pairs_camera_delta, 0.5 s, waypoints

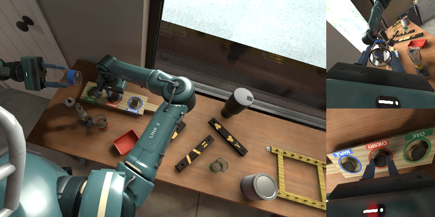R -222 -58 831, -13 45 88, -97 -25 -1, 32. L -349 -112 641, 99 10 11, -13 91 38, 53. Base. Camera 783, 14 -44 -89

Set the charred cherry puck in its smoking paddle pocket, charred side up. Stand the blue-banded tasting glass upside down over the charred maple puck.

R: position x=-1 y=+2 z=+4 rotation rx=+0.1 ry=+0.0 rz=+0.0 grip=-3 | L: position x=+0 y=+0 z=+0 rotation rx=+0.0 ry=+0.1 rz=-0.1 grip=-2 | base forward=+0 left=+0 turn_left=+0.0
